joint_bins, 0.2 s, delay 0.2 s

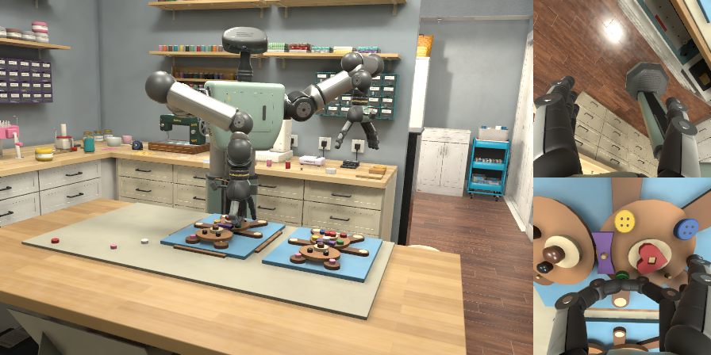R joints 102 26 -117 92 -67 10 10, 560 -145 909, 2 1 -100, -83 55 -1, 0, tips 0 -9 127, 23 91 138, 0 4 128, -23 92 138. L joints 167 60 -145 130 -84 34 -125, 370 351 1134, 0 0 -100, 0 -100 0, 126, tips 0 76 145, 23 -74 147, 0 -74 147, -23 -74 147. Torso joints 743. Base. Camera 1846 -493 1324, -93 31 -19, 31 95 4

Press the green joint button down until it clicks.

132 129 130 130 125 130 129 1 128 128 128 128 128 128 128 128 128 128 124 130 129 128 128 128 128 128 128 255 128 128 128 128 128 128 128 128 128 128 128 128 128 128 128 128
